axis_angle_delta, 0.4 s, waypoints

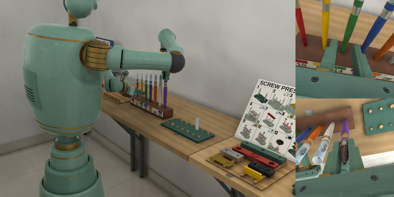R 508 -147 226, 0 0 -100, 1 -100 0, 13. L 473 22 106, 93 1 -37, 1 -100 0, 26. Base. Camera -523 -1304 647, 58 74 -33, 79 -62 1

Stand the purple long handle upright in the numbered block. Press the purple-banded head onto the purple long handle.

right position: 0.0 0.0 -0.6; rotation: -0.31 -0.35 0.88 0.3; gripper: 0.0
left position: 0.0 0.0 0.0; rotation: -0.30 0.44 -0.85 0.2
base: 0.0 0.1 0.0
